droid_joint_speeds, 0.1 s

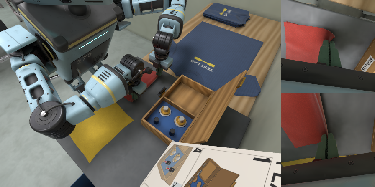R joints 117 20 -85 107 88 -94 -2, 439 -31 885, -1 1 -100, 100 -1 -1, 2. L joints 134 42 -104 119 -83 81 -16, 441 172 886, -1 1 -100, 100 -1 -1, 2. Torso joints 357. Base. Camera 718 -310 1464, -38 44 -81, 77 63 -2

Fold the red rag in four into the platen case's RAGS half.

[-0.06, -0.06, -0.07, -0.25, -0.11, 0.05, -0.19, 1.00, -0.12, -0.07, -0.01, -0.26, -0.07, -0.06, -0.18, 1.00, 0.002, 0.000, 0.000, 0.00]
